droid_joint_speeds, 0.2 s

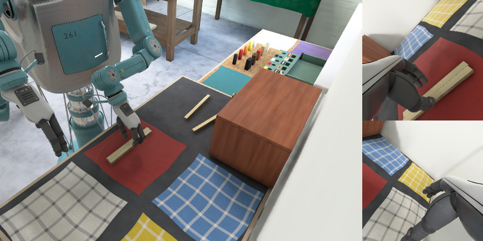R joints 38 25 2 121 27 -113 12, 491 -310 226, 0 0 -100, 100 0 0, 96, tips 15 -12 123, 21 106 124, 4 106 125. L joints 51 -4 -70 82 4 -92 75, 483 -72 40, 0 0 -100, -99 -10 0, 34, tips 15 -22 124, 22 -71 125, 4 -71 125. Torso joints 315. Base. Camera 1003 -429 687, -48 57 -67, 73 68 6

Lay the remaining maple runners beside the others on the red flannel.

[-0.02, 0.00, -0.01, 0.00, -0.01, 0.02, 0.00, 0.00, 0.000, 0.000, 0.000, 0.000, 0.000, 0.000, 0.000, 0.000, 0.000, 0.24, 0.36, -0.17, 0.32, 0.37, 0.02, 0.09, 0.64, 0.000, 0.000, 0.000, 0.000, 0.000, 0.000, 0.000, 0.000, 0.000, 0.008, 0.000, 0.000, 0.00]
